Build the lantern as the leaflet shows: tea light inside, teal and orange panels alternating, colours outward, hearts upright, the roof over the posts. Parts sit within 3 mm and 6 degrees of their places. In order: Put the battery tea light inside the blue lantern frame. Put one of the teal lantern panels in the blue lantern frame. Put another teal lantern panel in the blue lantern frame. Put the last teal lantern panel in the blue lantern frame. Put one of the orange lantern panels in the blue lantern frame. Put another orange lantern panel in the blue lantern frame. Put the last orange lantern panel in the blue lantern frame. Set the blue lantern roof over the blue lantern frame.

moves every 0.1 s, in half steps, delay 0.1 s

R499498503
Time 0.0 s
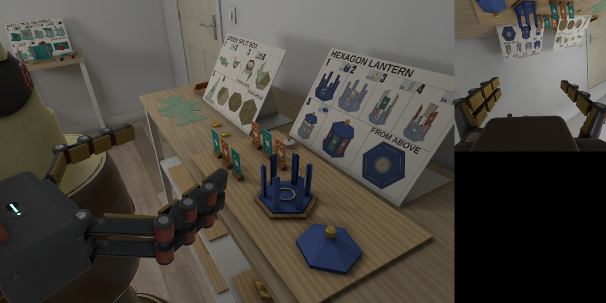C532 R482543318562506578424483562132e415452319

R501498508498498501500
R503498516494492500500
R511498532489484500500
R520500550483476500500
R528502573476466498500
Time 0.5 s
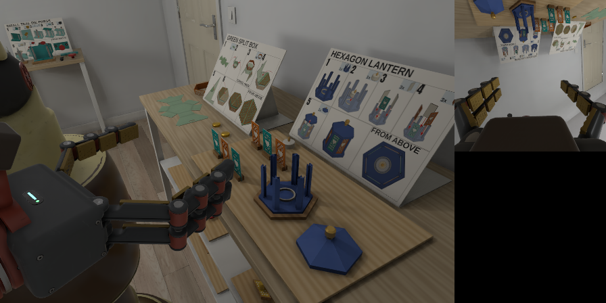C532 R483543322556510582419486557132e417451320

R536502591469456496500
R542504606464446494500
R545504616461440491460
R546506619459438487460
R548504619460438482460
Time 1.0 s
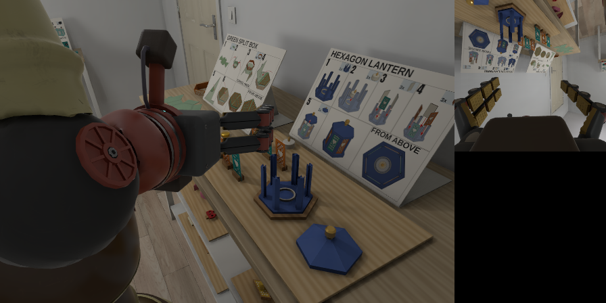C532 R493545347519534592402502519132e429447334

R546504617461438480500
R546504617462438477500
R546504617463438475460
R548504617465438474460
R550502616468438471460
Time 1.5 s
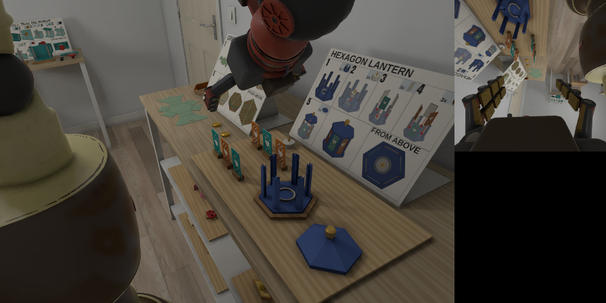C532 R506548376480563575410517461111e440443356

R550502616470436470460
R550504616473436467462
R550504616475436464500
R550502616477434464500
R550502616478434463500
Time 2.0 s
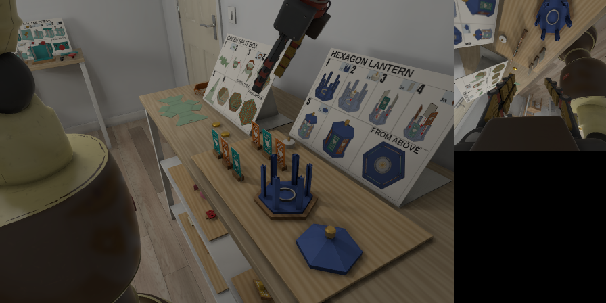C532 R519550406467586540452521415065e447443378

R550504616480434462500
R551502615482434462500
R548502612484436461500
R546502607487440462500
R538500590491448467500
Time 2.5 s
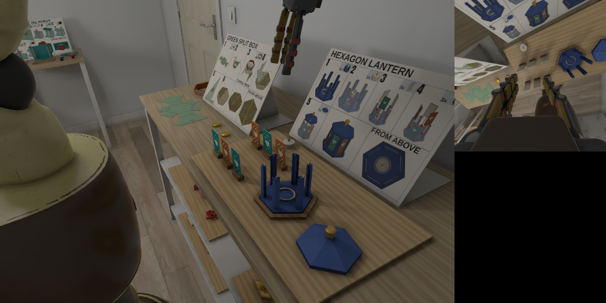C532 R532551435482598508513510401060e450446398

R532500573493456475500
R524500551495468480500
R518500532497480486500
R510498516501488491500
hold
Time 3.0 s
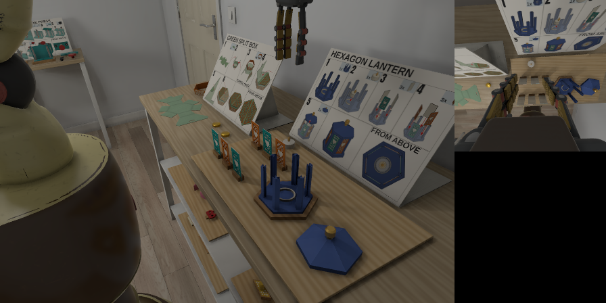C532 R539552450499600499543500410060e449448408

hold
hold
hold
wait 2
R497496497
R496494495
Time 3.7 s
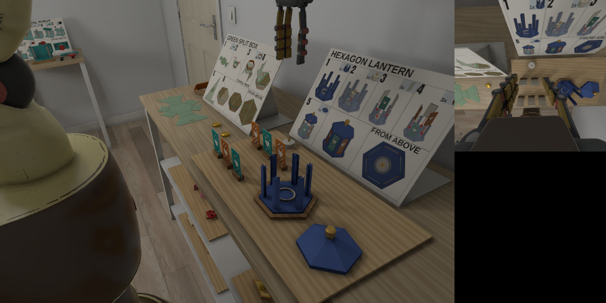C532 R539552450500600500544500410060e449448408

hold
hold
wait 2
R497500499
R497508499e511516507
R497520499e511530507
